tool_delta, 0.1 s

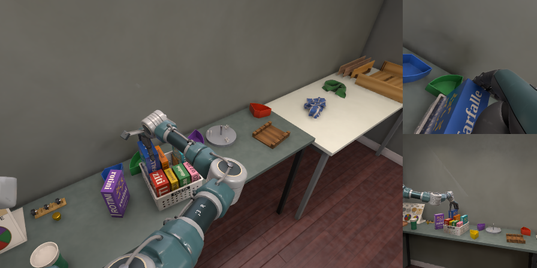R -228 694 724, -3 100 -1, -49 -1 87, 96, tips 15 -15 122, 21 107 123, 4 105 126, -13 105 122, -27 100 105. Base. Camera 921, -1 65 76, 100 1 0

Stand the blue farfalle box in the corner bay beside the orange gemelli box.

R498500523500500500495t499524505i499488504m501489501r500496501l500501499
